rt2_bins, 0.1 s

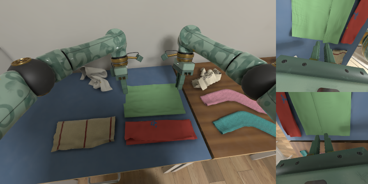R 561 -192 841, -41 3 -91, 91 9 -41, 14. L 535 59 841, -40 -12 -91, -91 -9 41, 14. Base. Head 0 52. Camera 173 0 1292, 62 0 -79, 0 -100 0

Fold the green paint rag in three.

0 131 129 128 128 121 128 181 132 128 128 130 123 128 181 128 128 128 128 128
